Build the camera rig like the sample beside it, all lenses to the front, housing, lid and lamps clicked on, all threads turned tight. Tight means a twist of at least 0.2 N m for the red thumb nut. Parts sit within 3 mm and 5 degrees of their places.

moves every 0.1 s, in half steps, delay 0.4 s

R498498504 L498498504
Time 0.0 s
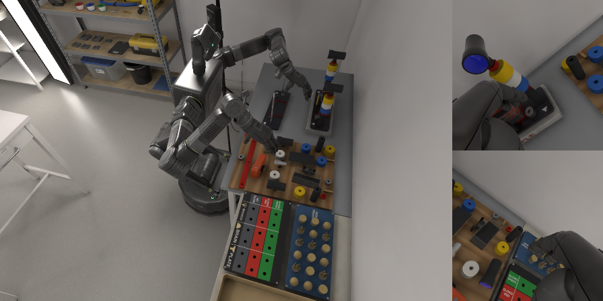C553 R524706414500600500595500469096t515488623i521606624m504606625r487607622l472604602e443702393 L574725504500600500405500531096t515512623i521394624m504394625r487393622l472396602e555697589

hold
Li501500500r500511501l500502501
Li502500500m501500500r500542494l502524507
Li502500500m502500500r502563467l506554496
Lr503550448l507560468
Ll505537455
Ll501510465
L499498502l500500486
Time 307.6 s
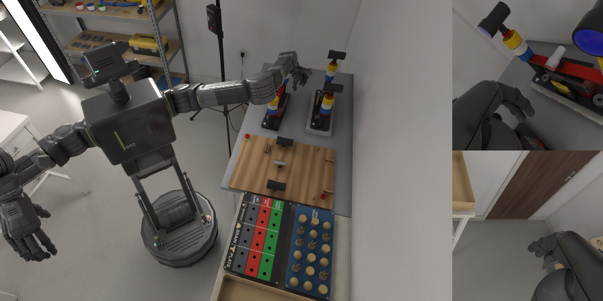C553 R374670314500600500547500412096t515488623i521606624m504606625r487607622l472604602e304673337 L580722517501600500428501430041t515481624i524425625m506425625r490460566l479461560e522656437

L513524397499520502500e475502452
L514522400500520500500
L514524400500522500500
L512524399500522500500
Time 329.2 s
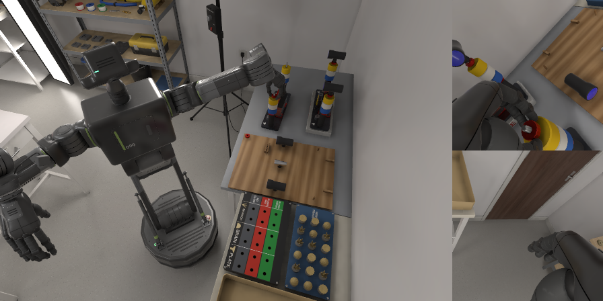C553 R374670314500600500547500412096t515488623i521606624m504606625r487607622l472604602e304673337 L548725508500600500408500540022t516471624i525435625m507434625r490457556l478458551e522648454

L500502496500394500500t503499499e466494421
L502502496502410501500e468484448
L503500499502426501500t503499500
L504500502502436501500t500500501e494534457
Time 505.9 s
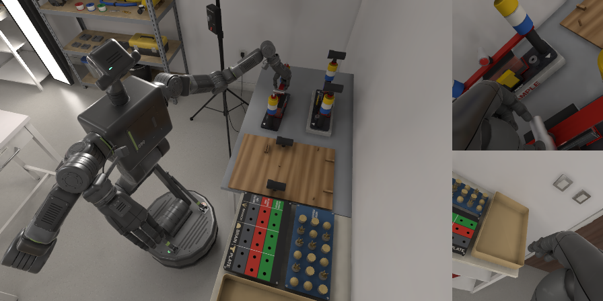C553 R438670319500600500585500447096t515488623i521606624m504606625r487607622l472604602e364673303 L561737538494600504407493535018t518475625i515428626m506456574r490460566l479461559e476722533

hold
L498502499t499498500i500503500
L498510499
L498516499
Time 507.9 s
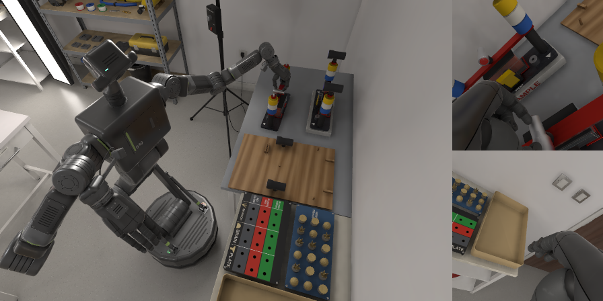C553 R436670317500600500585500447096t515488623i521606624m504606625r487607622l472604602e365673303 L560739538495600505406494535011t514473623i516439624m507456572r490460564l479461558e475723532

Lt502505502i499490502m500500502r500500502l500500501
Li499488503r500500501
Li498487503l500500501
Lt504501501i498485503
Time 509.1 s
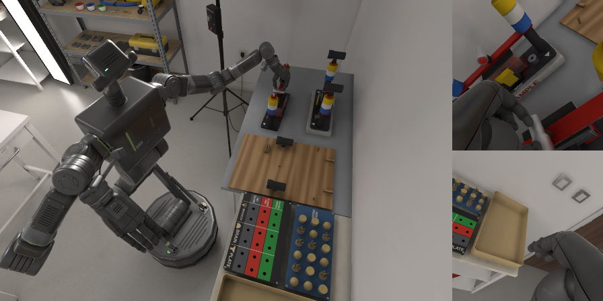C553 R436670318500600500585500447096t515488623i521606624m504606625r487607622l472604602e365673303 L560739538493600505407492535013t515473625i515434626m507456575r490460566l479461559e476722533

L496486496499500497500i501505499
L496478496
Lt500501500
hold
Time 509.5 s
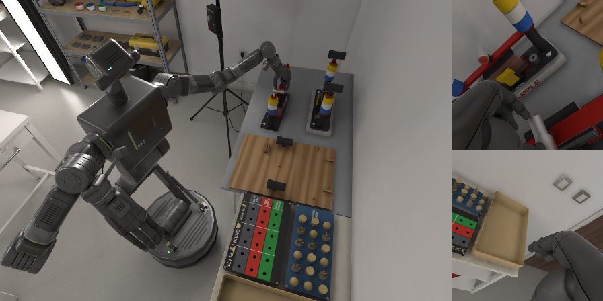C553 R437670318500600500585500447096t515488623i521606624m504606625r487607622l472604602e364673303 L561739539494600505407492535020t517476625i514426626m507456575r490460566l479461559e476722533

hold
L499490497
L501486498499500502500
L501488498
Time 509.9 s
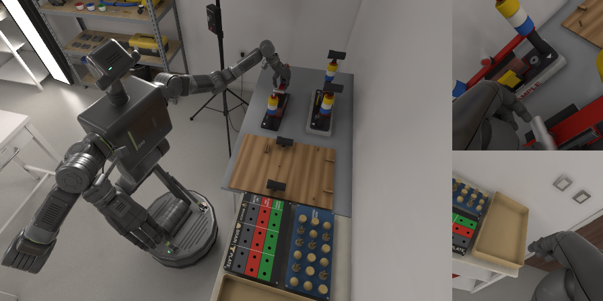C553 R437670318500600500585500447096t515488623i521606624m504606625r487607622l472604602e364673303 L561736538495600504406493535017t515475624i515430625m507457575r490460566l479461559e475722533

hold
hold
hold
hold
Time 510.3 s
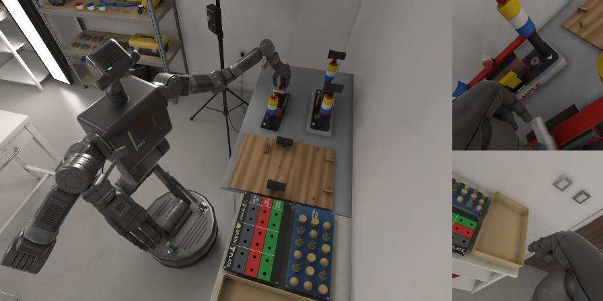C553 R437670318500600500585500447096t515488623i521606624m504606625r487607622l472604602e364673303 L561735538494600504406493535017t515476624i515430625m507457575r490460566l479461559e476721533

L498500499t500496500i500505500
L498504499499502502500
L497504501t500496500i500505500
L497502501499500502500t500499500i500502500
L498504499t500493499i501509498m500500498r500500499l500500499
L499508497t500499500i500501500m499500500r500499500l501500500
L499510497t500495499i500505499m500500499
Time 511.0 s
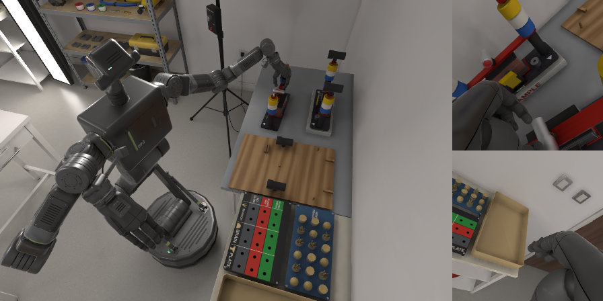C553 R437670318500600500585500447096t515488623i521606624m504606625r487607622l472604602e364673303 L561735538493600503407493535013t515473624i515434626m507457575r490460566l479461559e476721533

L498510499t500501501i500497501m500500501r500500501l500500501
L498512499i500497501
L499516497
L499520497t500501500i499498500
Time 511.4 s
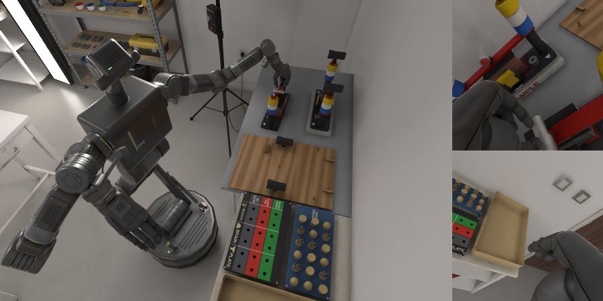C553 R437670318500600500585500447096t515488623i521606624m504606625r487607622l472604602e364673303 L561737539493600503407492535005t515468624i516440625m506457574r490460565l479461559e476721533

L498528499
L498536499
L500542500500498504500i499497500
L502544501500488504500i499497501
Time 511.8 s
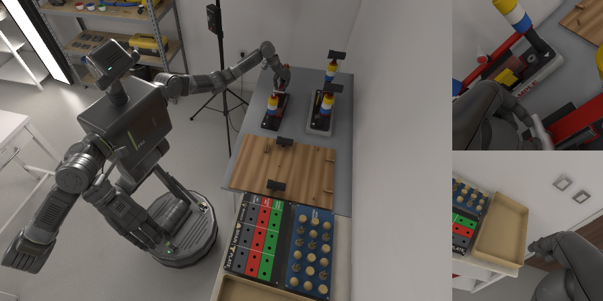C553 R437670318500600500585500447096t515488623i521606624m504606625r487607622l472604602e364673303 L560739539493600503407492535006t515469625i516438625m506457575r490460566l478461560e476722533

L504544500498480504500t501502501
Lt502498500i500501500m500500499r500500499
L505544498497502505500t503491498i501507498m500500497r500500497l501500498
L504544497500518504500t504488497i502509497
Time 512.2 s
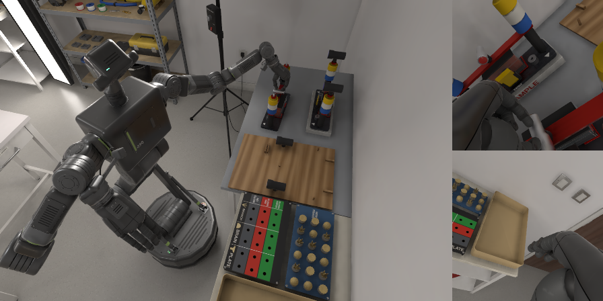C553 R436670317500600500585500447096t515488623i521606624m504606625r487607622l472604602e364673303 L560739538494600503406493534007t514469624i515438625m506456575r490460566l478461560e475723533

L499542497498530504500i501508498m500500497r500500497l501500497
L499542497499532502500t503501501i499492502m500500502r500500502l500500501
L501542498497528501500t502503502i498490503r500500502
L502540501t501506503
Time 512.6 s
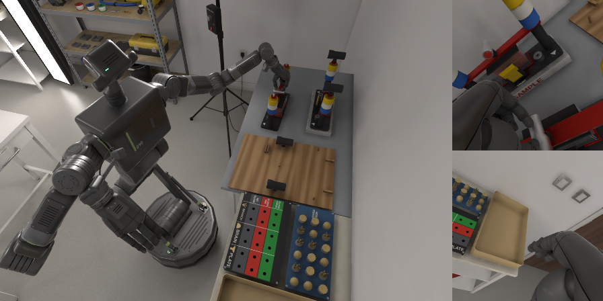C553 R436670317500600500585500447096t515488623i521606624m504606625r487607622l472604602e365673303 L560739538494600503404493528006t512470624i516440624m506456573r490460565l479461559e475723532

L500540504496502503500t501507503i499495501r500500501l500500501
L502542505498486504500t501508503i499495501
L504542506498474504500t500509503i499494501
L505542507498468504500t500510504i499494502
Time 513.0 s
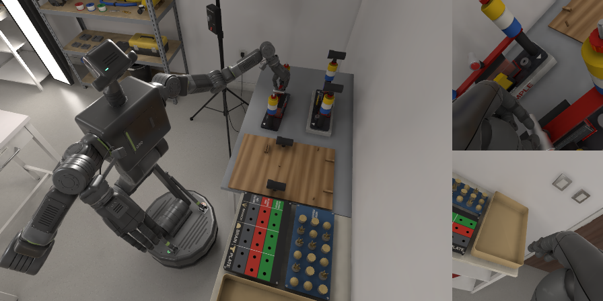C553 R436670318500600500585500447096t515488623i521606624m504606625r487607622l472604602e365673303 L560739538494600505411492546001t515465622i516441624m507456573r490460565l479461559e476721533

L506542505499468502500
L505542503499474502500t500511503i498493502
L504544500498484504500
L503544499498502504500t500511502i498492501
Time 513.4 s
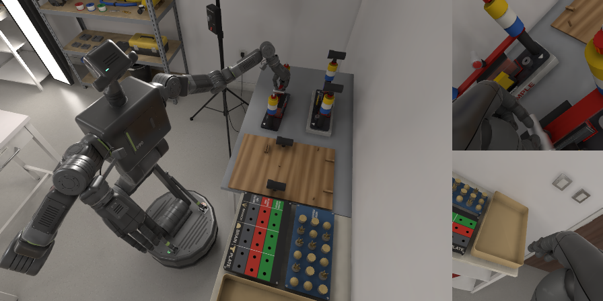C553 R436670317500600500585500447096t515488623i521606624m504606625r487607622l472604602e365673303 L560739538494600504408492539003t516466623i516440624m507456574r490460566l479461560e476722533

L500544500498510504500t501511502
L500544500i498491502
Lt501511502i498491502
L505504503500500500500
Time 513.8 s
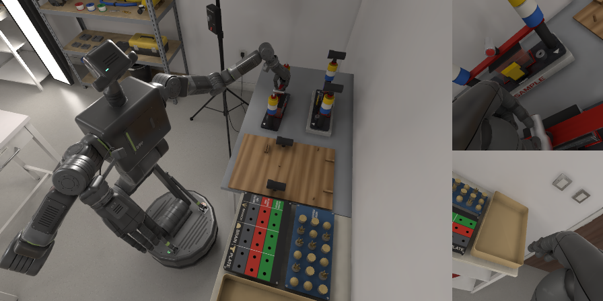C553 R436670317500600500585500447096t515488623i521606624m504606625r487607622l472604602e365673303 L561739538493600503403493522005t514468625i516440625m507456574r490460566l479461560e475724532

Li498490502
Lt500508501
Lt500496499i500499500
Lt499494498
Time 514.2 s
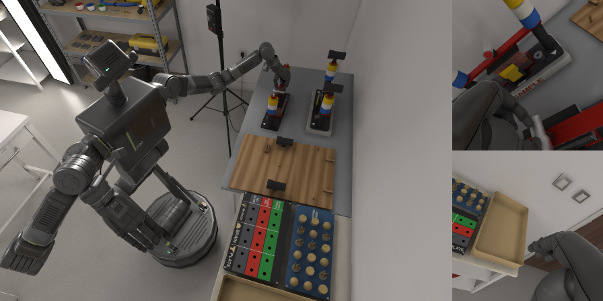C553 R436670318500600500585500447096t515488623i521606624m504606625r487607622l472604602e365673303 L561739538493600503404493526006t515468625i515439625m507456574r490460566l479461560e475723532

Li500500499
L496498498499506502500t498500498i500495499
L495492497498512504500t498504499i500494499
L495486497498514504500t499504499
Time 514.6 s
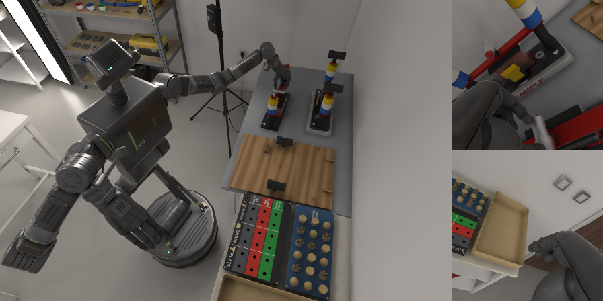C553 R437670318500600500585500447096t515488623i521606624m504606625r487607622l472604602e364673303 L562738539493600503404493526018t516477626i514433627m507456574r490460566l479461560e475723533

L495484497499512502500t500502500i501500500
L496488498i501503500
L497494496i500503500
Lt501500500
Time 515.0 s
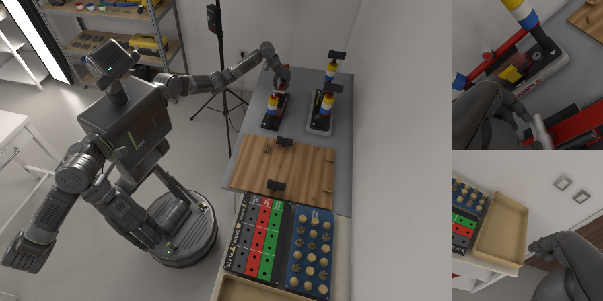C553 R437670318500600500585500447096t515488623i521606624m504606625r487607622l472604602e364673303 L561738539492600503405492530018t514475624i515428626m507456574r490460566l479461560e475722533

hold
hold
hold
hold
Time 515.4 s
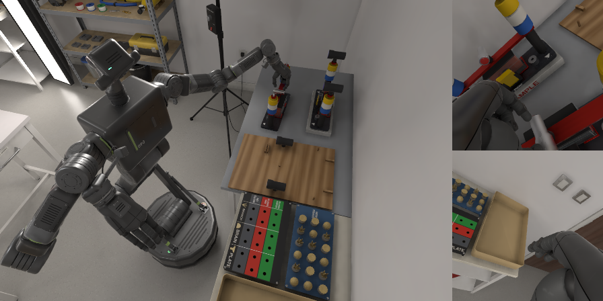C553 R437670318500600500585500447096t515488623i521606624m504606625r487607622l472604602e364673303 L560736539492600503407491535019t514477624i515429625m507456574r490460566l479461560e476721533

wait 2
L498500499t500506500i500494500
L498500499499502497500t500512500i500488500
L498498499498502495500t500516500i500484500
L498496499498502495500t500515500i500485500
L497498501500502496500i500491500
L497498501500502496500t500505500
L498498499498500495500
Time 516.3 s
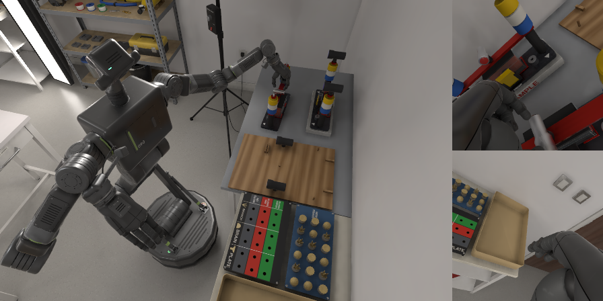C553 R437670318500600500585500447096t515488623i521606624m504606625r487607622l472604602e364673303 L560737539492600503407492535028t515482624i515423625m507456574r490460566l479461560e476721533

L498496499497500496500
L498498499497502496500
L498500499498502495500
L499508497
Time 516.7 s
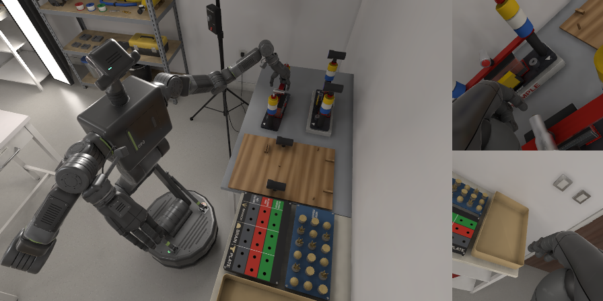C553 R437670318500600500585500447096t515488623i521606624m504606625r487607622l472604602e364673303 L560737539496600502407496537049t515497624i515409626m507456574r490460566l479461560e475723533

L499516497
L498522499
L498524499
L499524497
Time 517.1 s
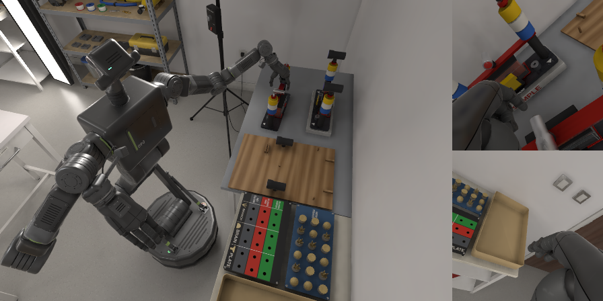C553 R437670318500600500585500447096t515488623i521606624m504606625r487607622l472604602e364673303 L560737539499600500407500537050t515498624i515409626m507456574r490460566l479461560e474724533

L499520497
L498512499
hold
hold
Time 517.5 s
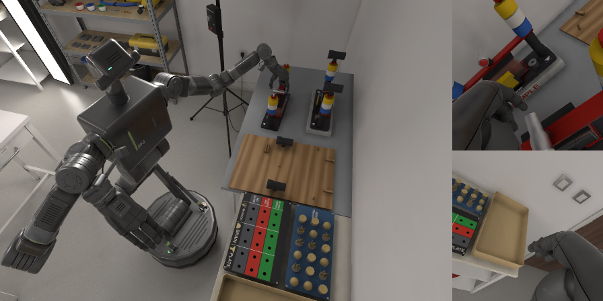C553 R437670318500600500585500447096t515488623i521606624m504606625r487607622l472604602e364673303 L560741539500600500407500538050t515498624i515409626m507456574r490460566l479461560e473727532

Lt500496500i500502500
Lt500494500i500504500
Li500504500
Lt500495500i500504500
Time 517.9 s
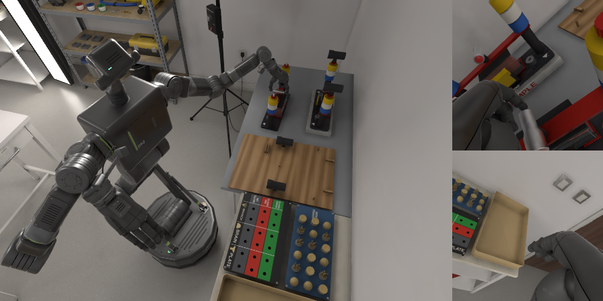C553 R437670318500600500585500447096t515488623i521606624m504606625r487607622l472604602e364673303 L560744539500600500407500538050t515498624i515409626m507456574r490460566l479461560e472728531

Lt500495500i500504500
Li500504500
Lt500496500i500504500
Li500499500
Lt500496500i500505500
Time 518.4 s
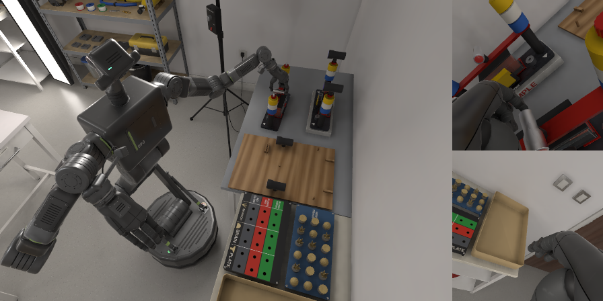C553 R437670318500600500585500447096t515488623i521606624m504606625r487607622l472604602e364673303 L560744539500600500407500538042t515492624i515413626m507456574r490460566l479461560e472728531

Lt501484498i501517498m500500498r500499498l500500498
L501498498t502474495i503528495m500500497r500500497l501500497
Lt502471494i503530494m500500497r500500497
Lt502469493i503531493m500500497r500500497l501499497
Lm500500497r500500497
Lt502469493m500500497r500500497l500500498
Lm500500497r500500497l500500498
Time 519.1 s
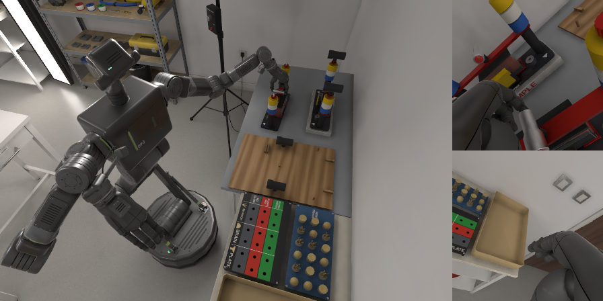C553 R437670318500600500585500447096t515488623i521606624m504606625r487607622l472604602e364673303 L560744539500600500407500538035t515487624i515418625m507456572r490460564l479461557e472728531

hold
Lm500500497r500499497l500499498
hold
L501496498500498500500m500500497l500499498
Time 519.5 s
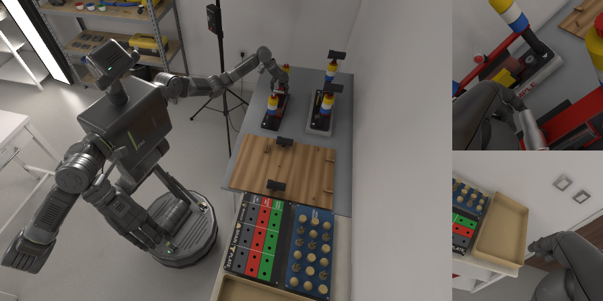C553 R437670318500600500585500447096t515488623i521606624m504606625r487607622l472604602e364673303 L560744539500600500407500538034t515486624i515418625m507456568r490460560l479460555e472728531

L501496498500494500500m500499498r499499499
L500494500
L498490499
Lr500498499l500499500
hold
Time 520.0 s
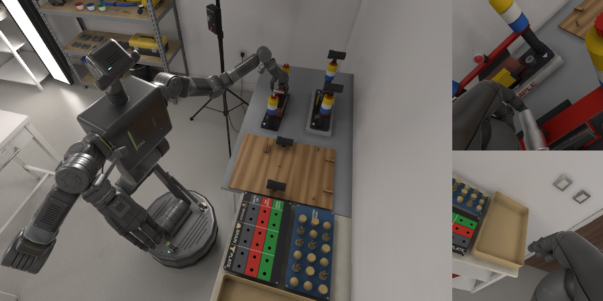C553 R437670318500600500585500447096t515488623i521606624m504606625r487607622l472604602e364673303 L560744539500600500407500537034t515487624i515418625m507456564r491459557l479459552e472728531

L499490497
hold
Lt502476496i503524497
L499494497t501492499i501508499
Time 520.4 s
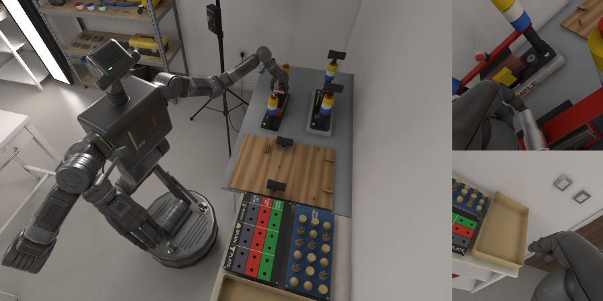C553 R438670318500600500585500447096t515488623i521606624m504606625r487607622l472604602e364673303 L560744539499600500406499535035t515487624i515418625m507455563r490458556l478459551e472728531

L499498497t500501500i500499500
Li499499500
Lt500501500i500498500
Lt500501500i500498500
Lt500506500i500495500m500500502r500501501l500501501
Lt500508500i500494500m500501506r500501502l500500503
Lt500505500i500497500m500500506r500502506l500501504
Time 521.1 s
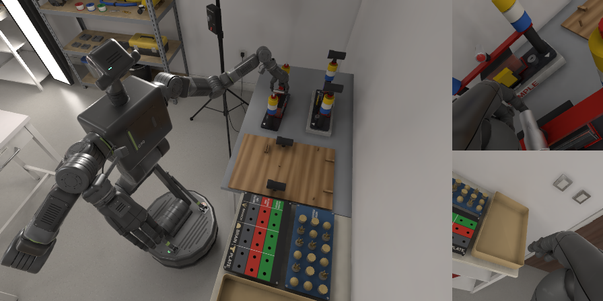C553 R437670318500600500585500447096t515488623i521606624m504606625r487607622l472604602e364673303 L560744539500600500406500535038t515489624i515416625m507455563r490457556l478458551e472728531

L498496499t500501500m500500506r500501504l501502506
L498476499i500501500m500500505r500503504
L496454494m500501504r500502504l500500502
L488436474l500500502
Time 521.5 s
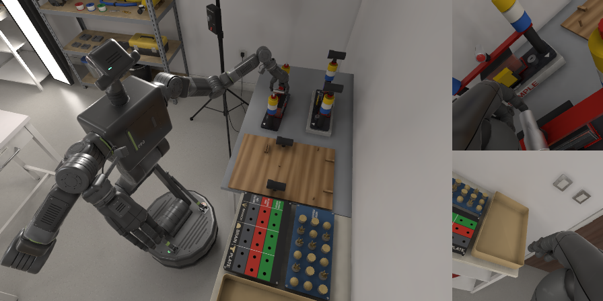C553 R437670318500600500585500447096t515488623i521606624m504606625r487607622l472604602e364673303 L560744539500600500406500535046t515494625i515411625m507456566r490458557l478458552e472728531

L477430451500502500500m500500501
L467432430r500499501
L463438417500504500500r500499501l501501501
L458440410r500499501
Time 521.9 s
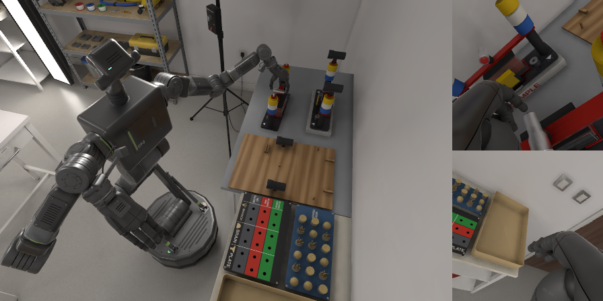C553 R437670318500600500585500447096t515488623i521606624m504606625r487607622l472604602e364673303 L560740539500600500406500535047t515496624i515411625m507456573r490461563l478460558e473726532

L457442407499504502500e497484514
L457444407499504502500e490462538
L456450404e489450546
L455458402499504502500e502458528
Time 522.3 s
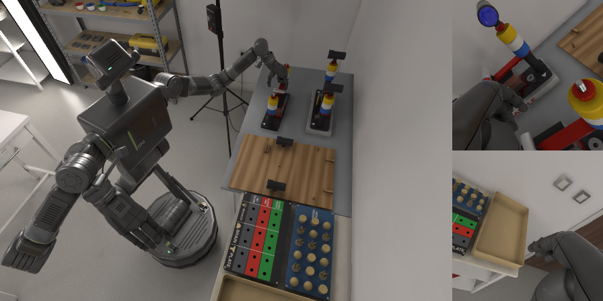C553 R437670318500600500585500447096t515488623i521606624m504606625r487607622l472604602e364673303 L554726526500600500407500537047t515496624i515411625m507456574r490460565l478461560e474726531

L456466400e511466514
L455476397498504499500e510456516
L453484396498504499500e509452518
L454492399499504502500
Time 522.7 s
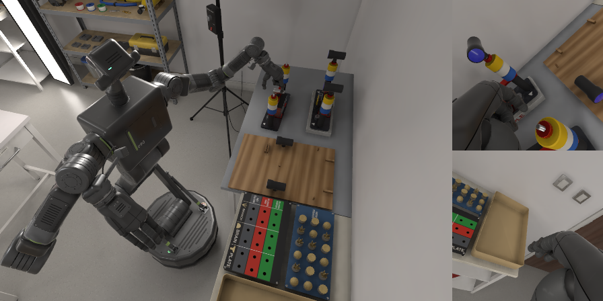C553 R437670318500600500585500447096t515488623i521606624m504606625r487607622l472604602e364673303 L545715507500600501408500539047t515496624i515411625m507456574r490460566l479461560e472720537

L458496405497504501500
L467496423498504499500
L476498446
L487498471
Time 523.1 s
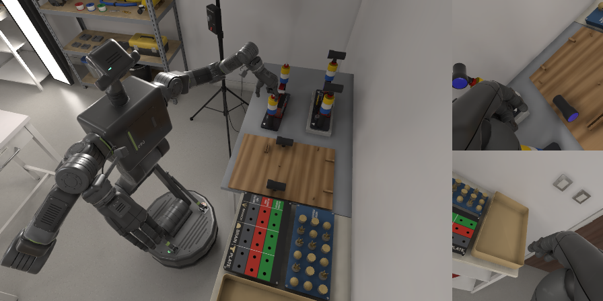C553 R437670318500600500585500447096t515488623i521606624m504606625r487607622l472604602e364673303 L536710485500600501409500541047t515496624i515411625m507456574r490460566l479461560e474711541

L496498489
hold
hold
hold
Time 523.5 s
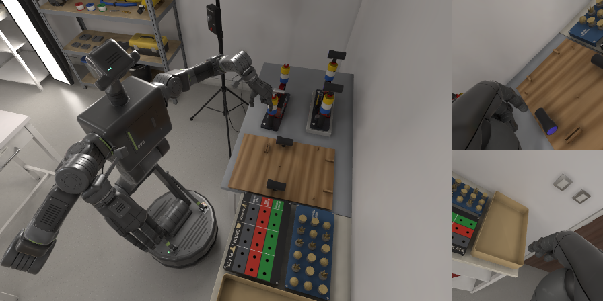C553 R437670318500600500585500447096t515488623i521606624m504606625r487607622l472604602e364673303 L528710469500600501410500543047t515496624i515411625m507456574r490460566l479461560e478701542

hold
hold
L498498495
L496498489499502502500e507500495
